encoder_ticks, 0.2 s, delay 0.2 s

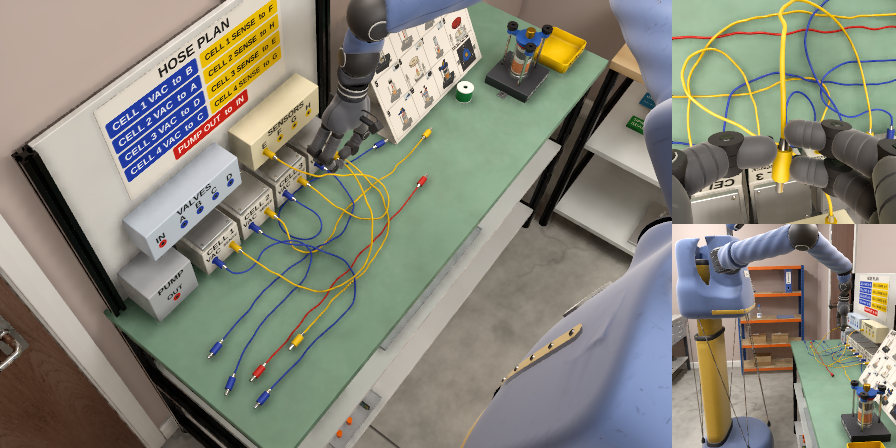R joints 102 43 -114 107 -61 9 65, 742 -188 213, 0 22 -98, 2 98 22, 7, tips 0 -17 158, 15 9 160, -15 15 160. Torso joints 879. Base. Camera 115 464 1319, 39 -40 -83, -72 -70 0
3203,2537,749,3265,1355,2147,2789,7,0,-17,158,15,9,160,-15,15,160,879,0,0,2048

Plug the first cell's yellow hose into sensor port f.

3177,2459,736,3105,1378,2214,2631,0,0,-12,155,15,5,157,-15,11,158,878,0,0,2048
